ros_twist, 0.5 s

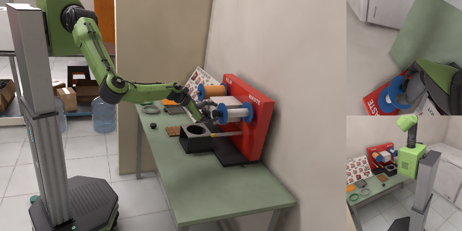R 504 -589 283, 92 -40 2, -16 -41 -90, 29, tips 16 17 124, 15 78 125, 6 43 74, -10 40 66. Base. Camera -342 -1272 775, 59 68 -44, 78 -62 8

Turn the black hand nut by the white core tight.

twist: {linear: {x: 0.018, y: 0.041, z: -0.068}, angular: {x: 0.07, y: 0.05, z: 0.04}}
gripper: {position: 0.029}
thumb: {thumb_x: -0.002, thumb_y: -0.003, thumb_z: 0.000}
index: {index_x: -0.001, index_y: -0.005, index_z: -0.002}
middle: {middle_x: 0.000, middle_y: 0.000, middle_z: 0.000}
ring: {ring_x: 0.000, ring_y: 0.000, ring_z: 0.000}
cmd_vel: {linear: {x: 0.000, y: 0.000}, angular: {z: 0.001}}
